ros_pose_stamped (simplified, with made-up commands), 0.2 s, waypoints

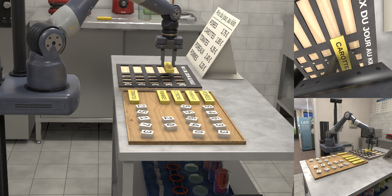R 543 306 71, 0 0 -100, 100 1 0, 35. Base. Camera 267 -1739 594, 9 95 -31, 100 -8 4
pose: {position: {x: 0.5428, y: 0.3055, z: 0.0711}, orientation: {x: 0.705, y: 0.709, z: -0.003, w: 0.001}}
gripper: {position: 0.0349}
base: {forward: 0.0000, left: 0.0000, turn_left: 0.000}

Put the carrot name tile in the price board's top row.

pose: {position: {x: 0.5614, y: 0.3529, z: 0.0706}, orientation: {x: 0.705, y: 0.709, z: 0.000, w: 0.000}}
gripper: {position: 0.0257}
base: {forward: 0.0001, left: 0.0000, turn_left: 0.000}
